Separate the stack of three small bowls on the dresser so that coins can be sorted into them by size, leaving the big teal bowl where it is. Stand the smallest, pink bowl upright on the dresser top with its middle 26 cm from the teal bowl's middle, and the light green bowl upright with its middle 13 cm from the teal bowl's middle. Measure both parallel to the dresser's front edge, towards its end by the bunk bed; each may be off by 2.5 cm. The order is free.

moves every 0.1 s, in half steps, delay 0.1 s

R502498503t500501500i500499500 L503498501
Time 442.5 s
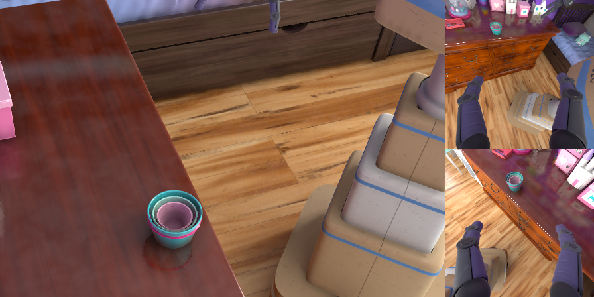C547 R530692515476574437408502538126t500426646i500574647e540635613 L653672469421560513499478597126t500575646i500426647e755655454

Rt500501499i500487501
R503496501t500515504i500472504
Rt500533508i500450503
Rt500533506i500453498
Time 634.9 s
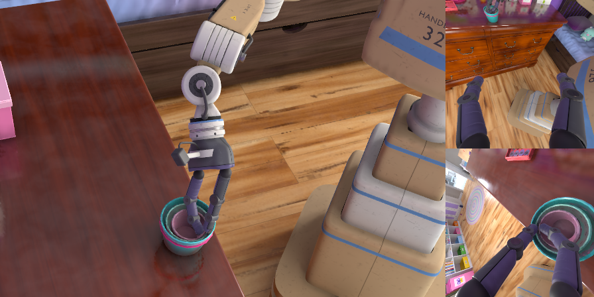C547 R526736426519567429430560539003t500524643i500543647e542684526 L653699469421560513499478597126t500575646i500426647e751686452

Rt500505497i498495501
Ri498495500
Rt500504498i498495500
Rt500501500i500510500
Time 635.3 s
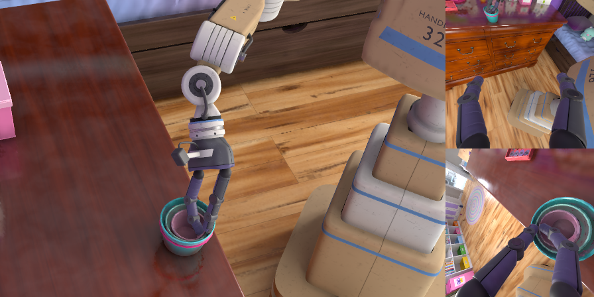C547 R526736426519567429430560539003t500524642i500543648e542684526 L653699469421560513499478597126t500575646i500426647e751686452

Ri500521499
Rt500499500i500526497
Ri500518497
Ri500500499
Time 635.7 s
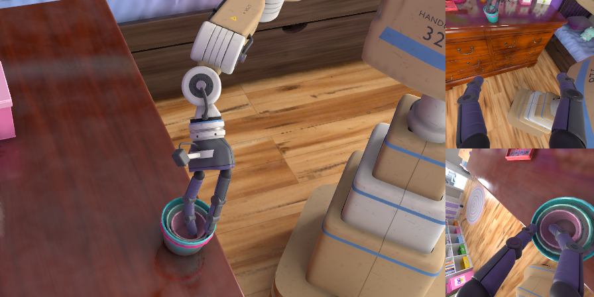C547 R526736426519567428430560538027t500523643i500567646e542684526 L653699469421560513499478597126t500575646i500426647e751686452

Ri500491502
Ri500490502
hold
hold
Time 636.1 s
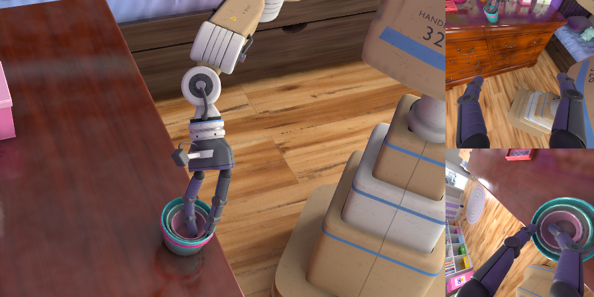C547 R526736426519567428430561538019t500522643i500558648e542684526 L653699469421560513499478597126t500575646i500426647e751686452

hold
hold
R500502507
R495500508
R495496508
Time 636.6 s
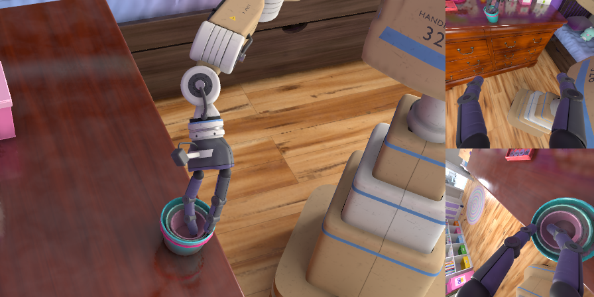C547 R526736426519567428430561538018t500522643i500557648e542684526 L653699469421560513499478597126t500575646i500426647e751686452

R497492507
R497482507t500501500
R497470507
R498458508
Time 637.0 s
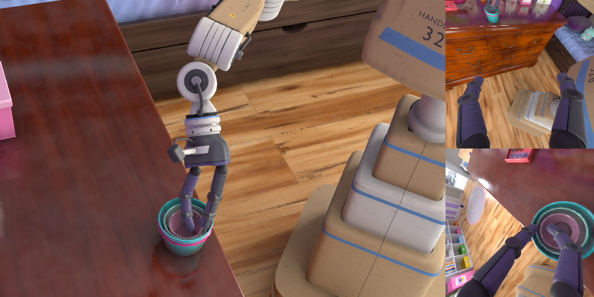C547 R524732426519567429430561538017t500524643i500557648e542682526 L653699469421560513499478597126t500575646i500426647e751686452

R498456508i500500499
R500470507
hold
R505496504
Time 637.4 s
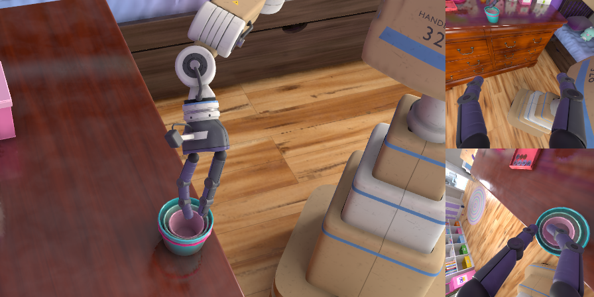C547 R523727427519567429430561539017t500524643i500557647e543679525 L653699469421560513499478597126t500575646i500426647e751686452

hold
Rt500513491i500488505
Ri500461509
Rt500511491i500454508
Rt500508494
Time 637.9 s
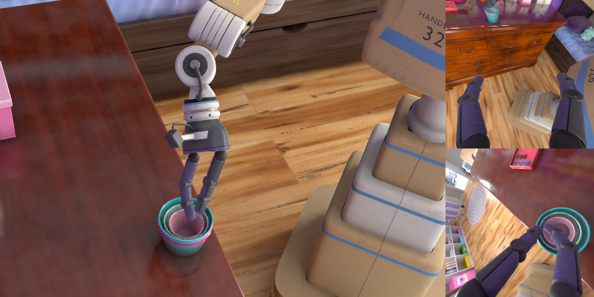C547 R523726427519567429430561539000t500533636i500541654e544679525 L653699469421560513499478597126t500575646i500426647e751686452

Rt500507495i500471499
Rt500509492i500477499
Rt500509492i500476499
Rt500509491i500478499
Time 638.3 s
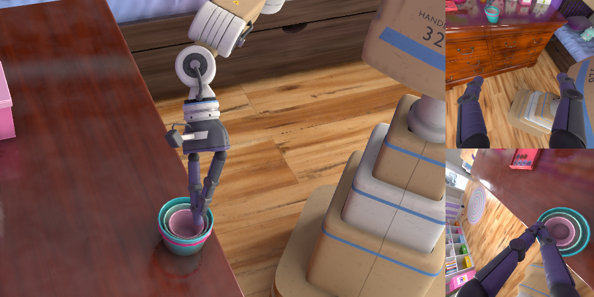C547 R523726427519567429430561539000t500526641i500537658e544679525 L653699469421560513499478597126t500575646i500426647e751686452

Rt500511489
Rt500515487i500504500
Ri500515498
Ri500515498
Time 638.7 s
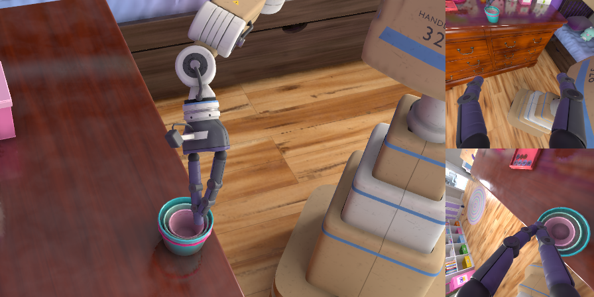C547 R523727427519567429430561539000t500527639i500541657e544679525 L653699469421560513499478597126t500575646i500426647e751686452

Rt500511492i500514497
Ri500514496
Ri500514496
Ri500513495
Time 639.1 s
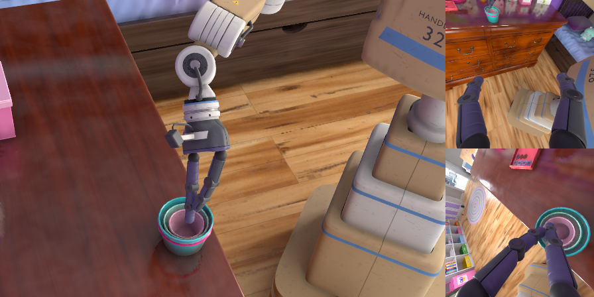C547 R523727427519567429430561539006t500537633i500560654e544679525 L653699469421560513499478597126t500575646i500426647e751686452

Rt500503498i500513494
Ri500513493
Ri500508495
Ri500501498
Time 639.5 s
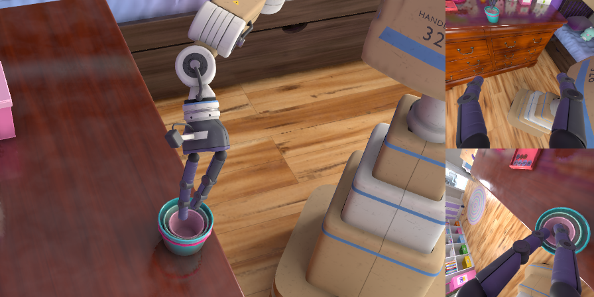C547 R523727427519567429430561539017t500541630i500575647e544679525 L653699469421560513499478597126t500575646i500426647e751686452

Ri500495500
Ri500492501
Ri500491501
Ri500491500
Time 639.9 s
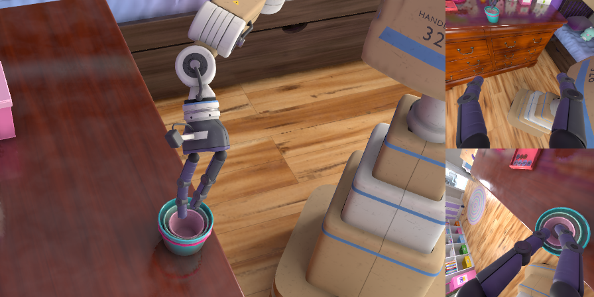C547 R523727427519567429430561539012t500541630i500569647e544679525 L653699469421560513499478597126t500575646i500426647e751686452

R503498505i500490500
R502500503
hold
hold
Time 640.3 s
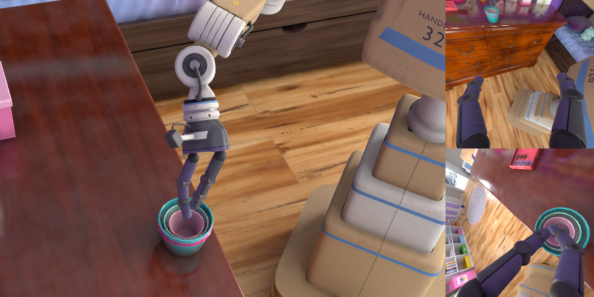C547 R523727427519567429430561538001t500541630i500559647e544679524 L653699469421560513499478597126t500575646i500426647e751686452

hold
Ri500473508
Ri500450508
Ri500459507
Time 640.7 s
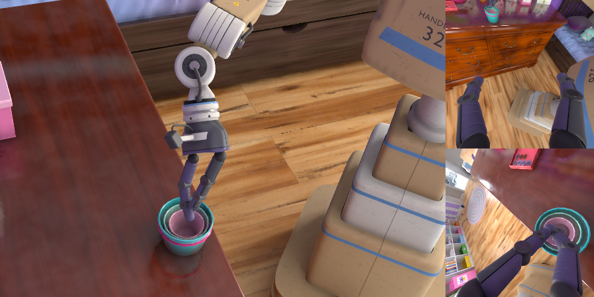C547 R523727427519567429430561539000t500537633i500545654e544679525 L653699469421560513499478597126t500575646i500426647e751686452

Rt500502498
Rt500504497i500469499
Rt500506495i500471498
Ri500474498
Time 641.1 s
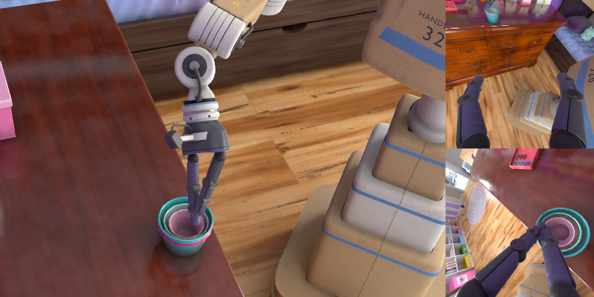C547 R523727427519567429430561539000t500529639i500538657e544679525 L653699469421560513499478597126t500575646i500426647e751686452

Rt500507495i500474497
Rt500508493
Rt500487507i500475498
Rt500486508i500475498
Rt500482509i500476498
Rt500482508i500482498
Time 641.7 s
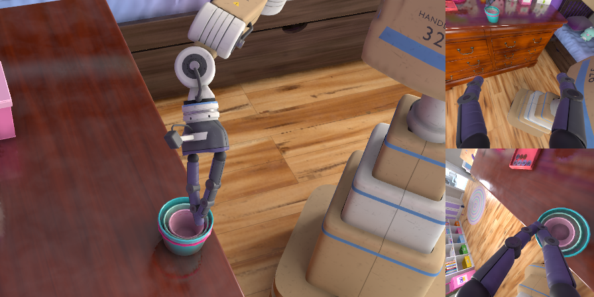C547 R523727427519567429430561539000t500518646i500527657e544679525 L653699469421560513499478597126t500575646i500426647e751686452

Rt500482506
Rt500482505i500490499
Rt500482504
Rt500480503i500496500
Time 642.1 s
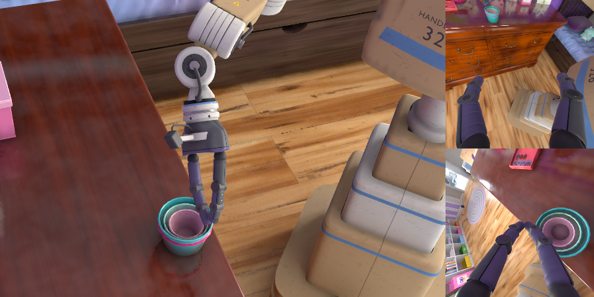C547 R523727427519567429430561539001t500495653i500513656e544679525 L653699469421560513499478597126t500575646i500426647e751686452

Rt500478502
Rt500477501
Rt500477500
Rt500477498
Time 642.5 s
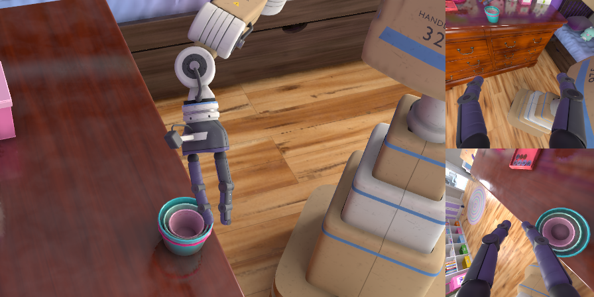C547 R523727427519567429430561539026t500468656i500511656e544679525 L653699469421560513499478597126t500575646i500426647e751686452

Rt500477497
Rt500478495
Rt500478493
Rt500480492
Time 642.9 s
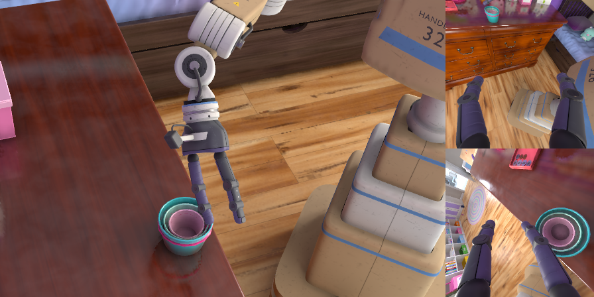C547 R523727427519567429430561539055t500439652i500510656e544679525 L653699469421560513499478597126t500575646i500426647e751686452

Rt500479490
Rt500480489
Rt500480488
Rt500481486
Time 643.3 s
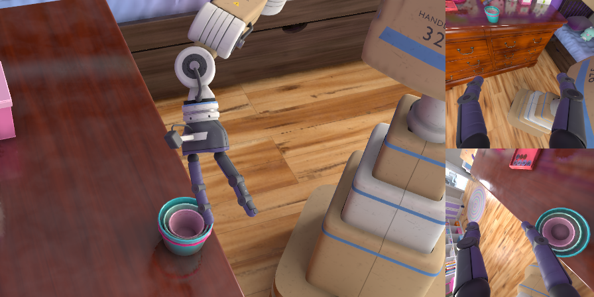C547 R523727427519567429430561539082t500412640i500510656e544679525 L653699469421560513499478597126t500575646i500426647e751686452

hold
Rt500494495
Rt500499499
hold
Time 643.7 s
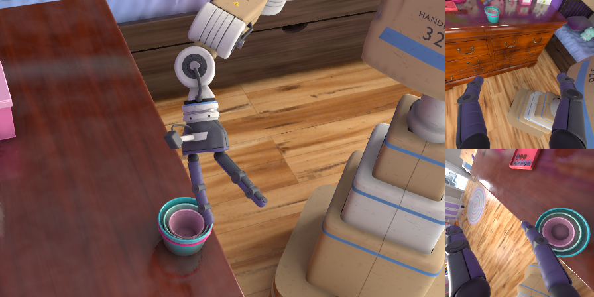C547 R523727427519567429430561539096t500398629i500510656e544679525 L653699469421560513499478597126t500575646i500426647e751686452

hold
Rt500505504
hold
hold
hold
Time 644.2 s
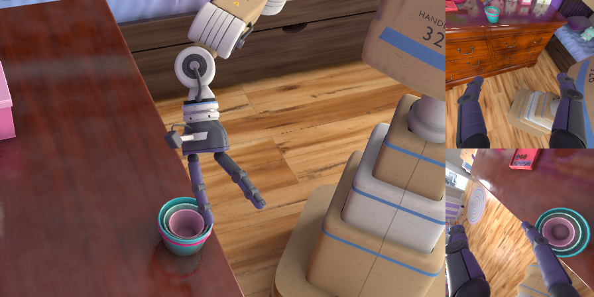C547 R523727427519567429430561539091t500403633i500510656e544679525 L653699469421560513499478597126t500575646i500426647e751686452

hold
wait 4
Rt500532519i500499500
Rt500569525
Rt500599512
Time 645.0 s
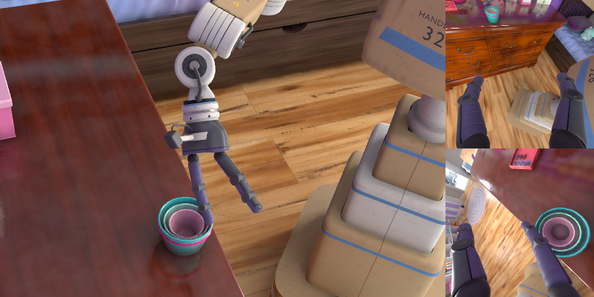C547 R523727427519567429430561539060t500434651i500510656e544679525 L653699469421560513499478597126t500575646i500426647e751686452

Rt500606480
Rt500572473
hold
Rt500523484i500486498
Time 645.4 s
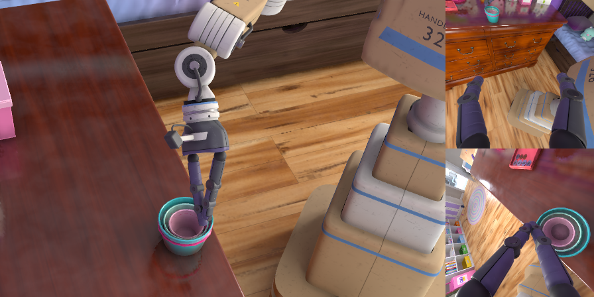C547 R523727427519567429430561539000t500518646i500528658e544679525 L653699469421560513499478597126t500575646i500426647e751686452

hold
Rt500519485i500482498
Rt500492502
Rt500489504i500481498
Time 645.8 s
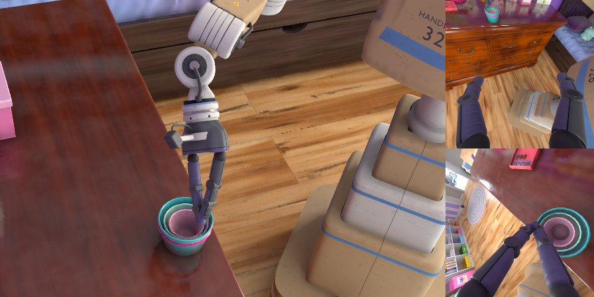C547 R523727427519567429430561539000t500517646i500528658e544679525 L653699469421560513499478597126t500575646i500426647e751686452

Rt500493501
Rt500485504
Rt500484504
Rt500481505i500492498
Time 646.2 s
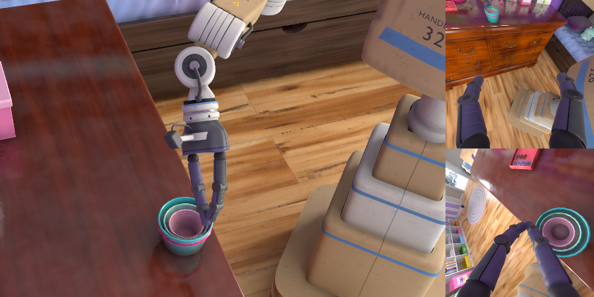C547 R523727427519567429430561539000t500498652i500513657e544679525 L653699469421560513499478597126t500575646i500426647e751686452

Rt500481504
Rt500480503
Rt500480501
Rt500478500
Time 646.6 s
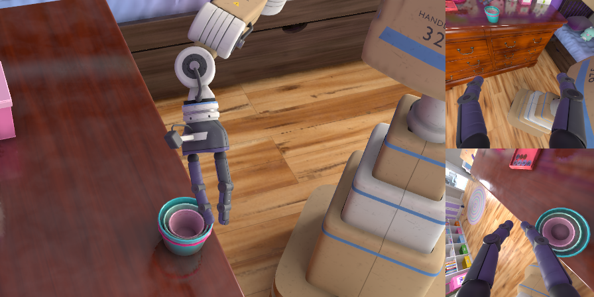C547 R523727427519567429430561539019t500473656i500509655e544679525 L653699469421560513499478597126t500575646i500426647e751686452

Rt500478499
Rt500478498
Rt500482496
Rt500522502
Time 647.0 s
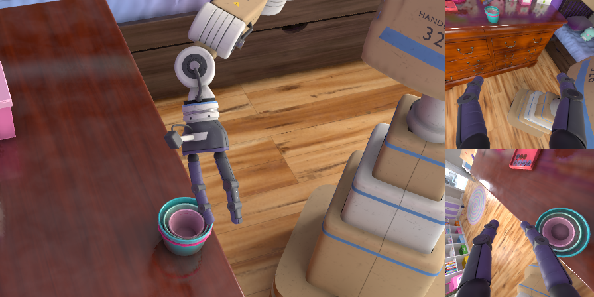C547 R523727427519567429430561539047t500446654i500509655e544679525 L653699469421560513499478597126t500575646i500426647e751686452

Rt500560497
Rt500588478
Rt500568473
Rt500539478i500498500
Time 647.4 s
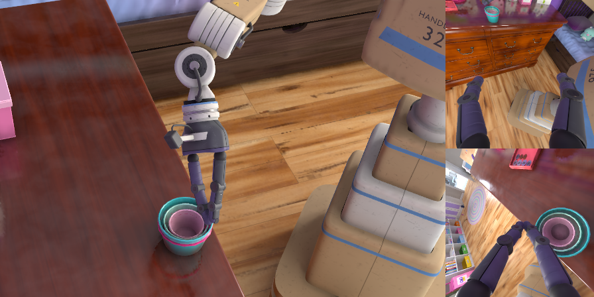C547 R523727427519567429430561539000t500514648i500524657e544679525 L653699469421560513499478597126t500575646i500426647e751686452

Rt500524483i500491499
Rt500518486i500487499
Rt500518486i500487499
Rt500517485
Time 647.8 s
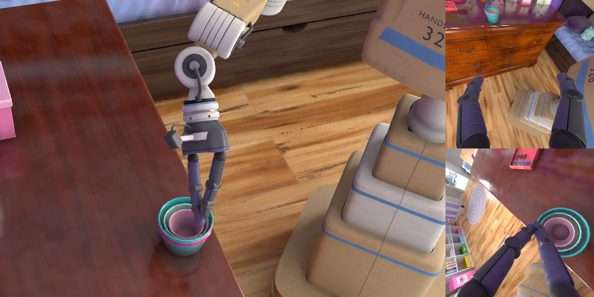C547 R523727427519567429430561539000t500522643i500532658e544679525 L653699469421560513499478597126t500575646i500426647e751686452

Ri500486499
Rt500516485
Rt500517484i500486500
Rt500514486i500485499
Rt500515485i500486500
Rt500496498i500479499
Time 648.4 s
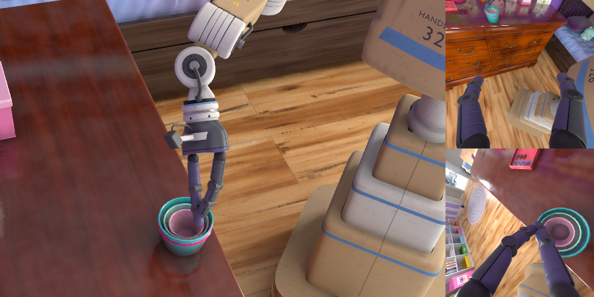C547 R523727427519567429430561539000t500523641i500533658e544679525 L653699469421560513499478597126t500575646i500426647e751686452

Rt500489501i500479499
Rt500489501i500480498
Rt500489501i500485498
Rt500487502
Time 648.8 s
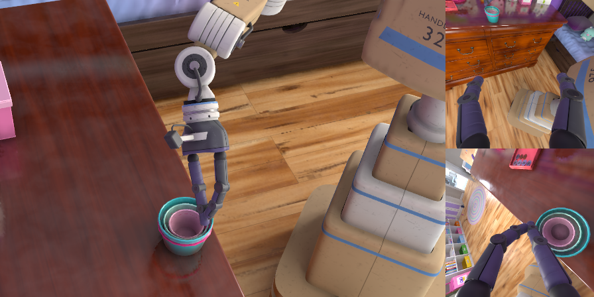C547 R523727427519567429430561539000t500505645i500517657e544679525 L653699469421560513499478597126t500575646i500426647e751686452

Rt500485503
Rt500483504i500496499
Rt500482504
Rt500481503
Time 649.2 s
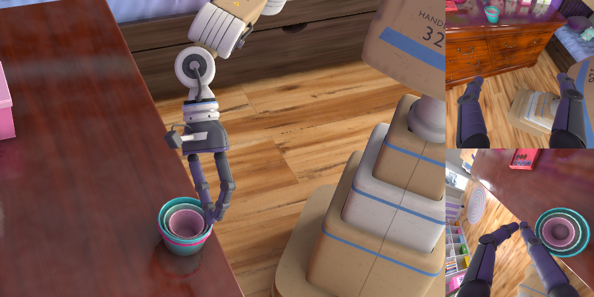C547 R523727427519567429430561539004t500485650i500505655e544679525 L653699469421560513499478597126t500575646i500426647e751686452

Rt500482502
Rt500482501
Rt500482499
Rt500484498
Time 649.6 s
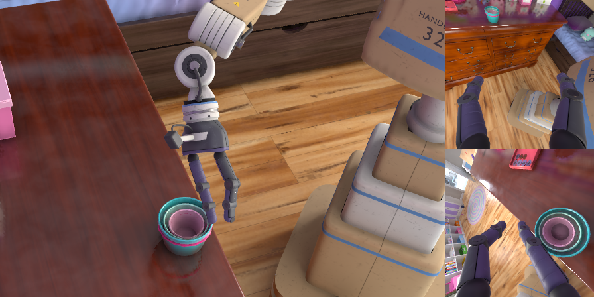C547 R523727427519567429430561539026t500461651i500504655e544679525 L653699469421560513499478597126t500575646i500426647e751686452

Rt500485497
Rt500485496
Rt500487496
hold
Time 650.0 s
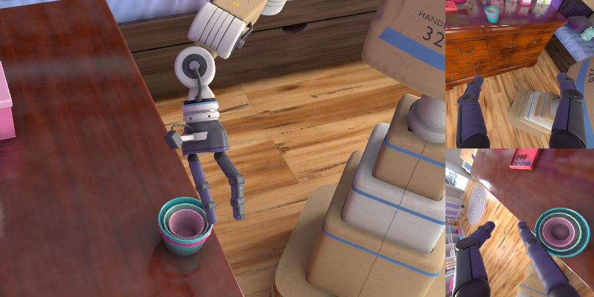C547 R523727427519567429430561539045t500442647i500504655e544679525 L653699469421560513499478597126t500575646i500426647e751686452

Rt500495499
Rt500521501
Rt500525501
Rt500525500
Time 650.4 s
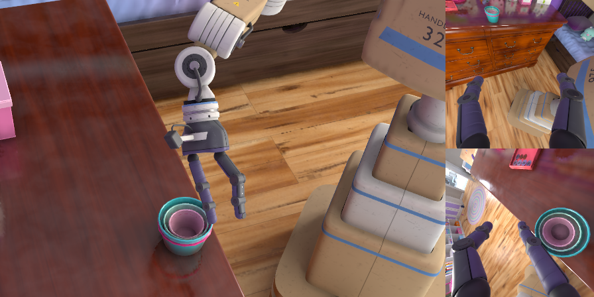C547 R523727427519567429430561539031t500456647i500504655e544679525 L653699469421560513499478597126t500575646i500426647e751686452

Rt500514499
hold
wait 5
Rt500509500
hold
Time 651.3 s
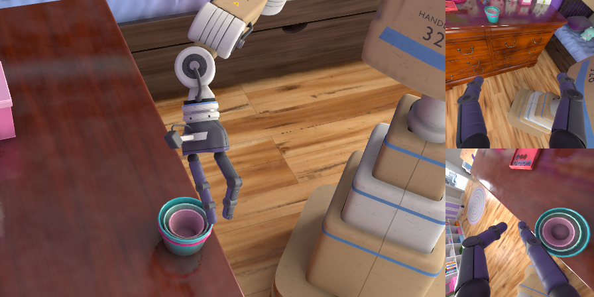C547 R523727427519567429430561539017t500470646i500504655e544679525 L653699469421560513499478597126t500575646i500426647e751686452

hold
Rt500502500
hold
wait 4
R498502515505498513500
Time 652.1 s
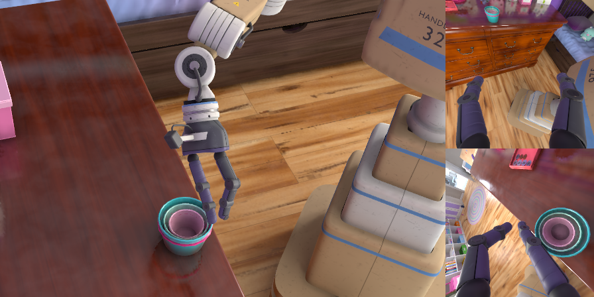C547 R523727427519567429430561539009t500478646i500504655e544679525 L653699469421560513499478597126t500575646i500426647e751686452

R489508525514496527500
R487508529516494530500
R489508528516494530500
R489510528518494531500
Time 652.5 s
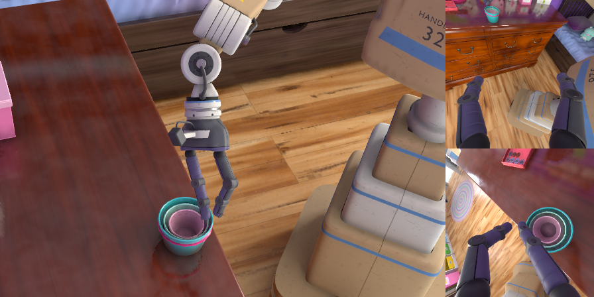C547 R520729431508576435420543541009t500478646i500504655e544675526 L653699469421560513499478597126t500575646i500426647e751686452

R489510528518494531500
R489510528516494530500
R487510529516494530500
R487510529516494530500
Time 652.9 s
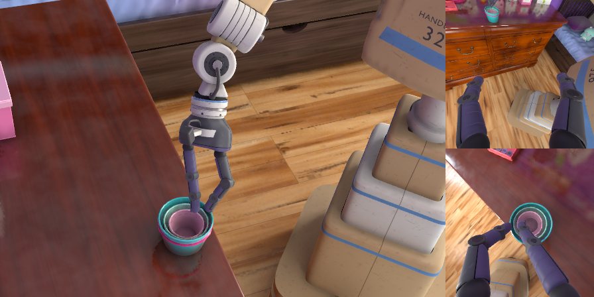C547 R516732436493583445410518540009t500478646i500504655e544671527 L653699469421560513499478597126t500575646i500426647e751686452

R488514523515494529500
R486530504510498517500
R487544482
R491542477
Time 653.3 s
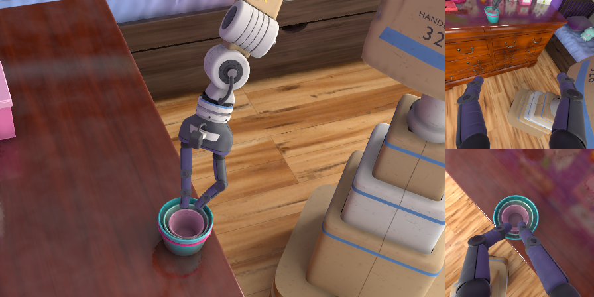C547 R512738438481586452408500538009t500478646i500504655e548674522 L653699469421560513499478597126t500575646i500426647e751686452

R494528485
R496518493
R498514497
hold
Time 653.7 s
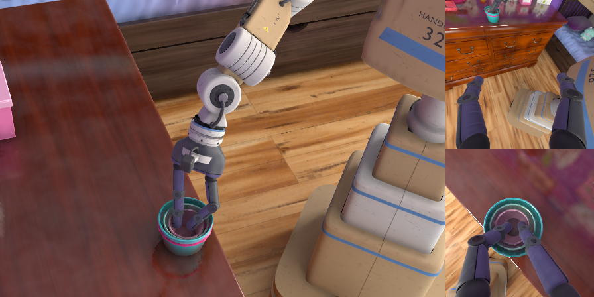C547 R510745434481586453408500538009t500478646i500503654e552680517 L653699469421560513499478597126t500575646i500426647e751686452

R502500503i500506501
hold
hold
Rt500488500
Rt500487499
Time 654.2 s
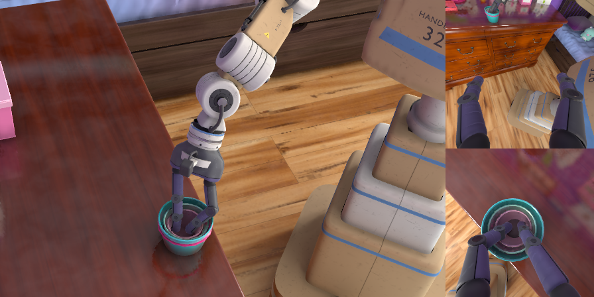C547 R510745434480586452408500538009t500478646i500503654e552680517 L653699469421560513499478597126t500575646i500426647e751686452

Rt500488498
Rt500487498
Rt500485499
Rt500483501
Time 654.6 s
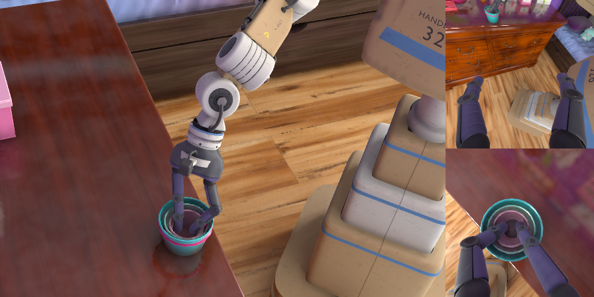C547 R510745434480586452408500539013t500469643i500498653e552680517 L653699469421560513499478597126t500575646i500426647e751686452

Rt500485503
Rt500491504
hold
hold
